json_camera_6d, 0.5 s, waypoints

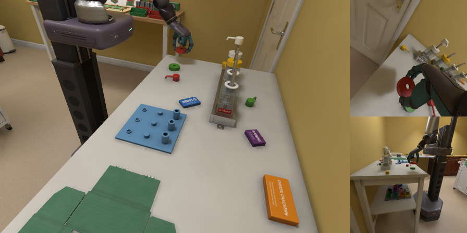R 34 -352 983, -7 77 63, 95 24 -20, 52, tips 15 12 125, 24 79 126, 6 78 126, -10 42 59, -21 41 54. Base. Camera 1289, 7 -77 -63
{"arm": {"position": [0.034, -0.352, 0.983], "rotation": [0.305, -0.585, 0.752, 0.950, 0.242, -0.198], "gripper": 0.052, "thumb": [0.015, 0.012, 0.125], "index": [0.024, 0.079, 0.126], "middle": [0.006, 0.078, 0.126], "ring": [-0.010, 0.042, 0.059], "little": [-0.021, 0.041, 0.054]}, "base": [0.000, 0.000, 0.000]}

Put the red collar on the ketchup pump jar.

{"arm": {"position": [0.082, -0.362, 0.852], "rotation": [0.422, -0.551, 0.720, 0.904, 0.315, -0.289], "gripper": 0.037, "thumb": [0.015, 0.016, 0.124], "index": [0.023, 0.076, 0.126], "middle": [0.006, 0.076, 0.126], "ring": [-0.010, 0.041, 0.062], "little": [-0.021, 0.040, 0.056]}, "base": [0.000, 0.000, 0.000]}
